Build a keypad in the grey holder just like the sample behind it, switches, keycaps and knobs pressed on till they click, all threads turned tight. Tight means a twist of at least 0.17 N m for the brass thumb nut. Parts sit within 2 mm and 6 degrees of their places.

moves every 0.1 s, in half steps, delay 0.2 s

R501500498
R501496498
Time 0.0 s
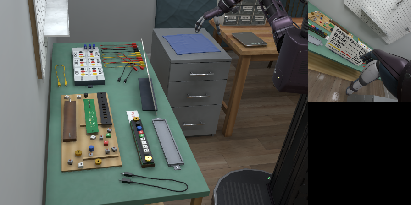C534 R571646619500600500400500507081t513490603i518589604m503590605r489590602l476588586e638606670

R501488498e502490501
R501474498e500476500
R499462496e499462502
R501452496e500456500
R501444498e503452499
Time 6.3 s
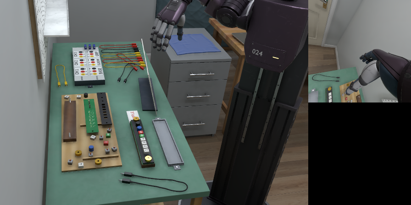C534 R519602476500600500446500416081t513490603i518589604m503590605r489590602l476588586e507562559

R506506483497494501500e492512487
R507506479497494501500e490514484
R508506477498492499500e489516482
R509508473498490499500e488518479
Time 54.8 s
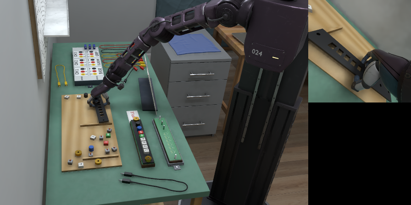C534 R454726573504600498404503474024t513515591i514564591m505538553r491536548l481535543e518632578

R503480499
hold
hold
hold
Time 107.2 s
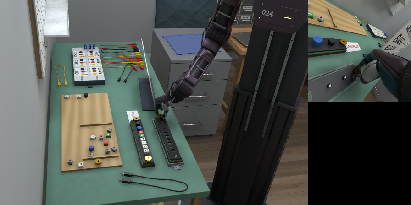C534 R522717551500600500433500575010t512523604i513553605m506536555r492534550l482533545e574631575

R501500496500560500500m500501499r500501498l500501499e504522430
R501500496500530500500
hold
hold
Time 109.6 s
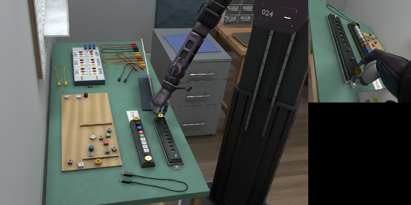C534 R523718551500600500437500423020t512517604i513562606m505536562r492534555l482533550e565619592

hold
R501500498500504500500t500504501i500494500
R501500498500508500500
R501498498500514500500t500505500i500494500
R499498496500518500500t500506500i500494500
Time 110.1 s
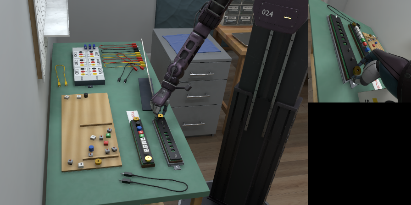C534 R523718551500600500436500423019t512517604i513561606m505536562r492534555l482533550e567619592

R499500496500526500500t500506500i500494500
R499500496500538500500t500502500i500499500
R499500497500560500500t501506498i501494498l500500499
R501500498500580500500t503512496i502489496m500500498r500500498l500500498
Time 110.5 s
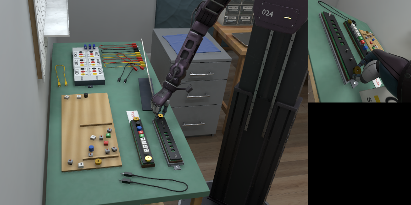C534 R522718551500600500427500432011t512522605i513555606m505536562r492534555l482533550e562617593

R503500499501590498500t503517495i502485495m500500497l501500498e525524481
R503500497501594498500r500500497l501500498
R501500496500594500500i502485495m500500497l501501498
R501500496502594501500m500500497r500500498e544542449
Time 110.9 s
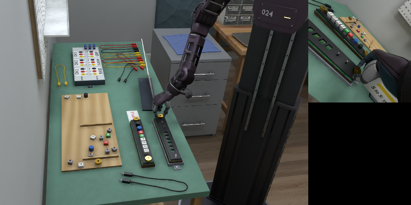C534 R522718551500600500403500477010t512523604i513554605m505537560r492534554l482533549e562619591

R501500496502594501500r500500498l500500498
R501500496500596500500
R501500496500596500500t504515495m500500497r499500498l500500498e522540427
R499500496502594501500
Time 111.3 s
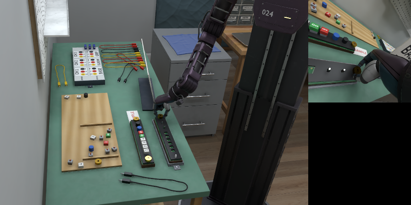C534 R523718551500600500409500541010t511523604i513554605m505537557r492534552l483534547e571627582

R499500496502588501500r500500498l500500498
R497498495500582500500
R499498496500560500500m500501499r500501498l500501499e507520435
R501500498502530501500
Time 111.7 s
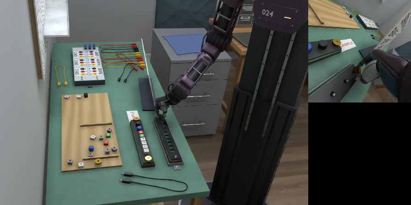C534 R523718551500600500453500588010t512523604i513554605m505537554r492533550l482534545e574634568

hold
hold
R499498497499498502500t502514496m500500499r500501499l500501499
R499498497499488502500t501507498i501493498r500501500
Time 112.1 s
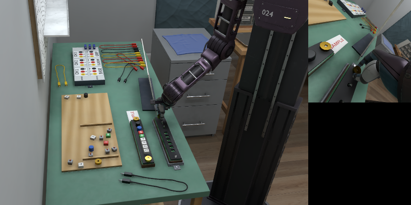C534 R523718551501600500478500598010t513524604i513554605m505538553r492534548l482535543e575637559

R499498497500478500500t500499500i500501500m500500501r500499500l500499500
R501500498500468500500t500497500i500502500m500500501r500499500l500499501
R501500498500460500500t499496500i500504500
R501498498500440500500t500494500i500506500m500499502r500500502l500500501
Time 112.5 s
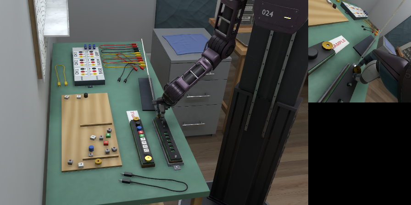C534 R523718551500600500471500596011t514523604i513555606m505538553r492535548l482535543e576636561

R500498500500420500500t500496500m500500505r500501504l500500503e497472573
R500500500500408500500m500499506r500500504l500499502
R502500501500406500500i500501500m500500505l501498503e475458582
R503500499500404500500m500500504r500500502l501499503
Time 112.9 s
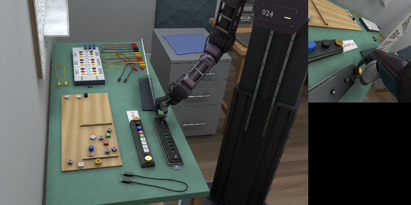C534 R522718551500600501435500576019t513518604i513561606m505537555r492534549l481534544e577633570

R501500498498406499500r500500502l501499503
R501500498498406499500m500500502
R501498498498406499500r500500502e449458546
R501498498500404500500l500500501
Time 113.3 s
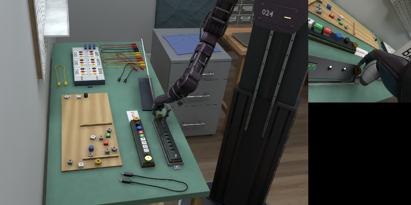C534 R522718551500600501402500520020t513517604i513562606m505537561r492534553l482533548e571625585

R501500498500406500500r500500502
R499500496498406499500
R499498497500412500500
R503500503503442499500
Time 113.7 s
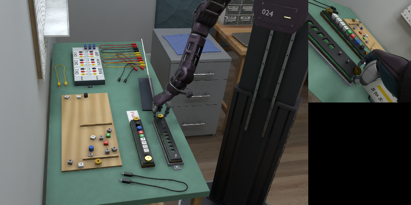C534 R522718551499600500411500455020t513517604i513562606m505537562r492534555l482532550e562618592

hold
hold
hold
hold
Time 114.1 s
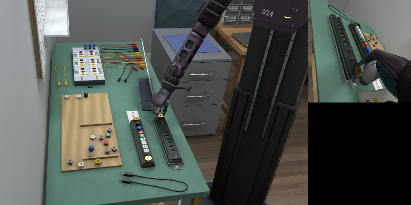C534 R523718551500600501437500422020t513517604i513562606m505537562r492534556l482532550e565619592

R501498498500504500500t499504501i499494500
R501498498500508500500
R501498498500514500500t500504500i500494499
R499500496500520500500t500506500i500493500
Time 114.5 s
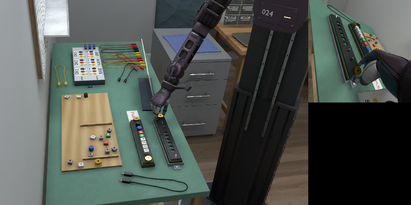C534 R523718551500600500436500423019t513518604i513561606m505537562r492534556l482532550e565619592

R499500496500528500500t500506500i500498500e470490507
R499500497499538502500t500501500e467490504
R501500498499558502500t501507498i501494498m500500499r500500499
R499500497500580500500t502512496i502488496m500500497r500500497l500500498
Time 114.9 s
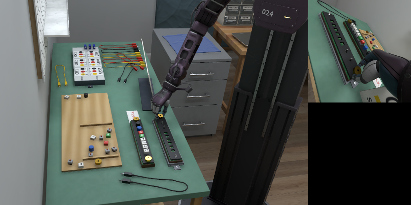C534 R522718551500600500426500433013t512521605i512556606m505537562r492534556l482532550e561617593

R503500497501590498500t502516495i502486495l501500498
R503500497501594498500m500500497e537532470
R503500497500596500500t503516496i502486496m500500497r500500498l501501498
R501500496500594500500t503515496r500500498
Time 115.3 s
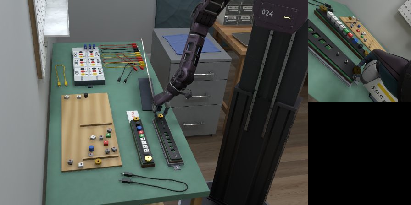C534 R522718551500600500403500477010t512523604i513554605m505537560r492534553l482532548e562619591

R501498496500594500500m500500497r500500498l500500498e538544443
R499500496502594501500
R499500496502594501500m500500498r500500498l500500498
R499500496500594500500m500500498r500500498
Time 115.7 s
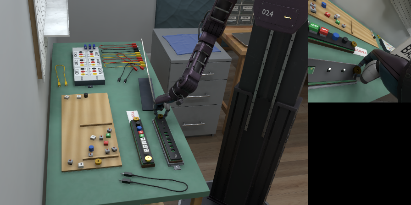C534 R523718551500600499409500542009t511524604i513554605m506537557r492534551l483533546e571627582

R501500498501588498500e500530430
R499498496500580500500t504515496m500501498r499501498l500501499
R499500496500560500500e506522430
R501500498500532500500
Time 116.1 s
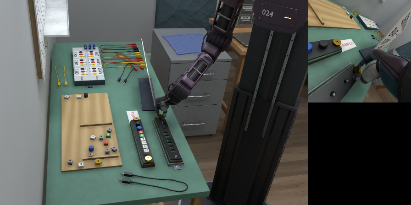C534 R523718551500600500452500588009t511524604i513554605m506537554r492534549l482533544e574634568

hold
Rr500501499l500501499
hold
R499500497500498500500t502511497i502489497
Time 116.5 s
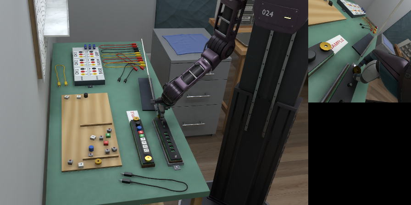C534 R523718551500600500478500598010t512524604i513554605m506538553r491535548l482534544e575637559

R501500498500488500500t501504499i501496499l500499500
R501500498500476500500t500499500i500501500r500499501l500499501
R501500498500468500500t500497500i500503500
R499498497500460500500t500495500i500505500
R501498498500440500500t500493500i500507500m500499504r500499502l500500502
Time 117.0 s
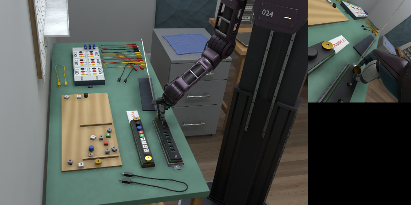C534 R523718551500600500471500596011t513523605i513555606m506538553r491535547l482534543e576636561

R501500498499420502500t500495500i500505500m500500505r500499505l500500503e497472573
R502500501499408502500t500498500i500502500m500500505
R502500501500406500500m500500505l501498503e475460582
R503500499500404500500m500499504r500500502l501499503
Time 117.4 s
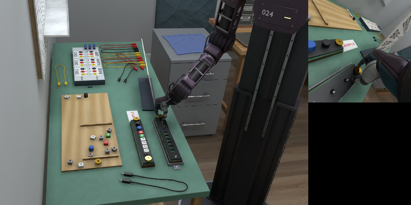C534 R522718551500600500435500576020t512517605i513562606m506537556r492534550l481534545e577633571

R501500498500406500500m500499503r500500502
R501498498500406500500m500500502e452456556
R501498498500406500500l500500501
R501500498500404500500r500500501
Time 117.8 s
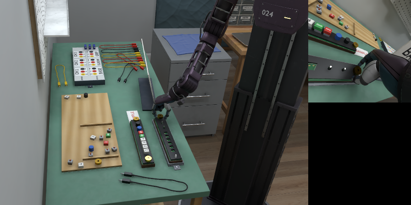C534 R522718551500600500402500520020t512517605i513562606m506537561r492533554l482533549e571625585

R499500497498406499500
R499498497498406499500
R501498498500412500500
R503500503503444499500
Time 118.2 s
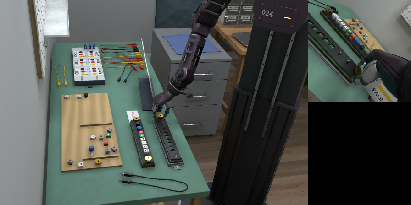C534 R522718551499600500411499455020t512517605i513562606m506537562r492533555l482533550e562618592

R503500503503478499500e525512489
R500498500500496500500
hold
hold
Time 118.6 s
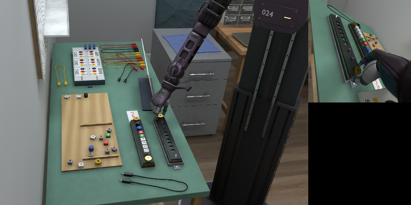C534 R523718551500600500437500423020t512517605i513562606m506537562r492533555l482533550e566619592

hold
R501500496500504500500t500505500i500494500
R501500496500508500500
R499500496500514500500t500505500i500494500
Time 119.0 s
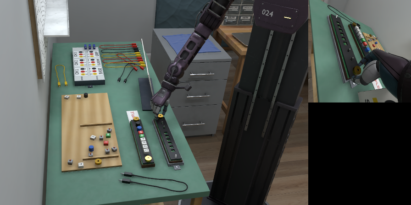C534 R523718551500600500437500423020t512517605i513562606m506537562r492533555l482533550e568620591

R499498496500520500500t500505500i500493500
R499498497500528500500t500504500i500493500
R499500497500538500500t500501499i500497499
R499500497500560500500t501507498i501493497m500500499r500500499
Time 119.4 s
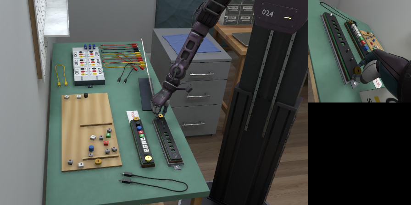C534 R523718551500600500428500430012t512522605i513555606m506537562r492533555l482533550e564618592

R501500498500580500500t502513496i502488495m500500497r500500498l500500498
R503500499501592498500t502518495i502486495r500500497l501500498
R503500499501594498500t503517496m500500497
R503500499502592501500m500500497r500500498l501501498e540538463
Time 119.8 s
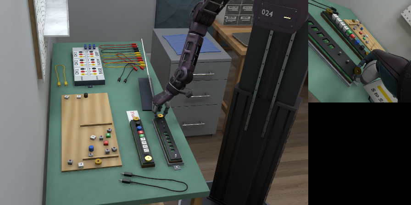C534 R522718551500600499405499469011t512522604i513553605m506537561r492533554l482533549e560617592

R501498498502594501500t503515496r500500498
R501498498500594500500m500500497r500500498l500500498
R501500496500594500500
R501500496502596501500m500500498r500500498l500500498e522540427
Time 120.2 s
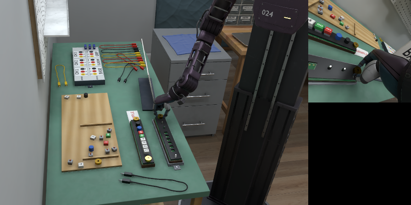C534 R522718551500600500406500534010t512523604i513554605m506537557r492533552l483534547e568625585

R501500496502594501500m500500498r500500498
R501500498500586500500
R499498497500580500500t501514496i502485495m500500498r500501498l500501499
R499498497502562501500e509522429
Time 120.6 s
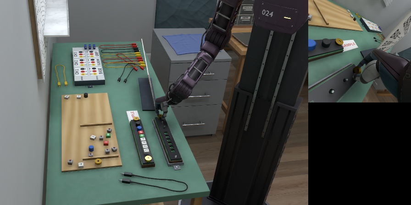C534 R523718551500600500446500584010t513523604i513554605m506537555r492533549l482533545e573633572

R501500498502532501500
hold
Rm500501499r500501499l500501499
hold
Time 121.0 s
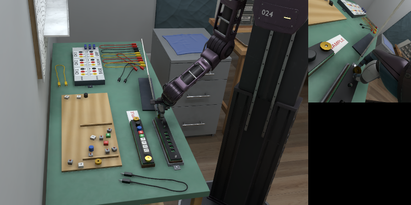C534 R523718551501600500478500598010t513523604i513554605m506537553r492534548l482534544e575637560

R501498498499498502500t501510497i502488497
R501498498499488502500t500504499i500496499m500499500l500499500
R501500498500476500500t500499500i500501500m500499501r500499501l500499501
R501500498502468501500t500496500i500503500
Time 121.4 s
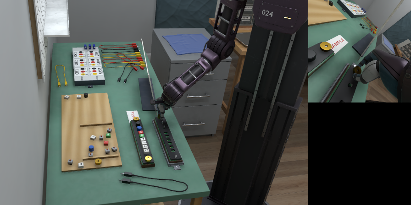C534 R523718551500600500477500597011t513523604i513555605m506538552r492535547l482535543e575637560

R499498497500460500500t499495500i500504500
R499498497500440500500t499494500i500506500m500499504r500500503l500500502
R500500500500420500500t500496500i500504500m500500505r500499503l500499503e497472573
R500500500499408502500t500498500m499500505r500500506
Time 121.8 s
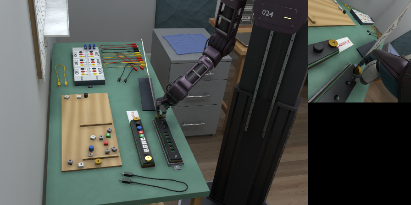C534 R522718551500600500453500589016t513520604i512559606m506537553r492534548l481534544e576636564

R502500501499404502500m499500505l501498503e475458582
R501498498500406500500m500500504l501499503
R501498498500406500500m500499503l501500503
R501500498498406499500m500500502r500500501l500500501
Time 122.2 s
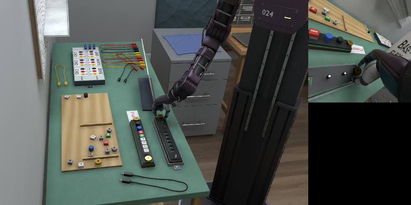C534 R523718551500600501410499543020t512517604i512562606m505536560r492534554l482533547e574629579

R500500500498406499500l500500501e449458546
R499498497500406500500
R499498497500406500500
R497498495498406499500
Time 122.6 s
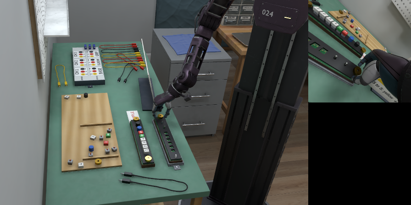C534 R522718551500600500402500479020t512517604i512562606m505536562r492534555l482532549e566621590

R499500497500414500500
R503500503503444499500
Re529514489
R500498500500496500500e517508493
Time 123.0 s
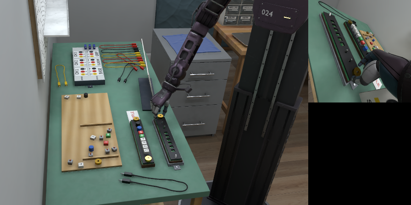C534 R522718551500600500433500426020t512517604i512562606m505536562r492534555l482532550e564618592

Re509506497
hold
hold
hold
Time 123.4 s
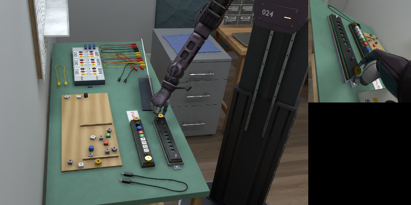C534 R523718551500600500437500423020t512517604i512562606m505536562r492534555l482532550e568620591

R501500496500504500500t500505500i500494500
R501500496500508500500
R499498496500514500500i500494500
R499498497500518500500t500504500i500493500
R499500497500526500500t500499500i500493500
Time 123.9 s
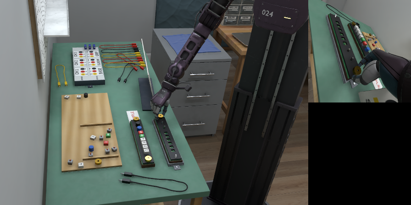C534 R523718551500600500435500424015t512520604i513558606m505536562r492534555l482532550e567620591

R499500496500538500500t500501500i500497499
R501500498500560500500t501507498i501493497m500500499r500500499
R503500499500582500500t502515497i502489496m500500497r500500497l500500498
R503500499500590500500t502517496i502487496l501500498
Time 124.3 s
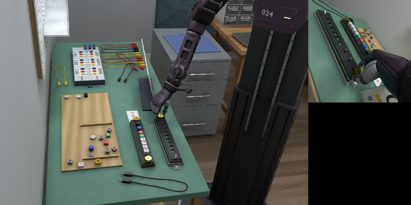C534 R522718551500600500422500438013t512519605i512554606m505536562r492534555l482532550e558616593

R503498497500594500500m500500497
R501498496500594500500t503515496i502486496m500500497r500500498l501501498e542538461
R501500496501594498500i502485495r500500498
R501500496500596500500m500500497r500500498l500500498
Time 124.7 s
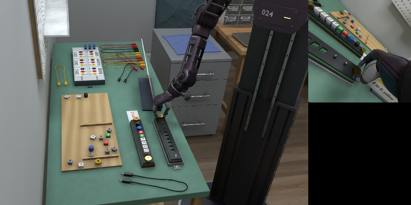C534 R522718551500600499400500494010t511523604i513553605m505536559r492534553l483532548e564621590

R501500496502596501500r500500498l500500498e530542434
R501500496502594501500
R499500496500594500500t503514496m500500498r499500498l500500498
R499500496500588500500
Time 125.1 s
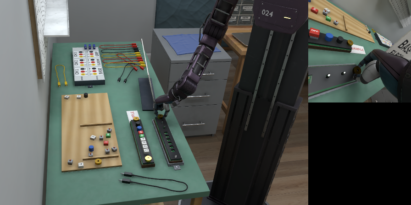C534 R523718551500600500417500556009t512523604i513554605m505537556r492534550l483533546e572629579

R499498496500580500500
R499498496502560501500m500501498r500501499l500501499e508522431
R499500496502534501500
hold
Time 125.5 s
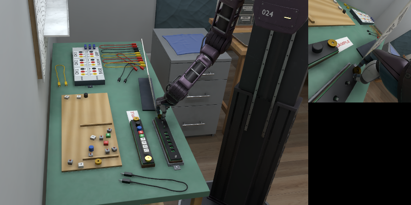C534 R523718551500600500464500593009t512523604i513554605m505537554r491534549l482533544e573635565

hold
R499500497499488502500t502511497i502488496r500501499
R499500497499474502500t501504499i501495499
R499498497500466500500t500499500i500501500r500499500
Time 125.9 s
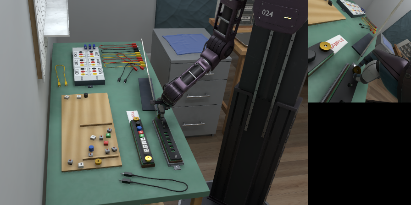C534 R523718551501600500479500598010t512523604i513554605m505538553r492535548l482534543e575637559

R499498497500460500500t499497500i500503500r500499501
R499500497499440502500t499495500i500504500
R500500500499418502500t499493500i500506499m500499504r500500503l500500501
R500498500500408500500t500496500m500498506r500499503l500499504
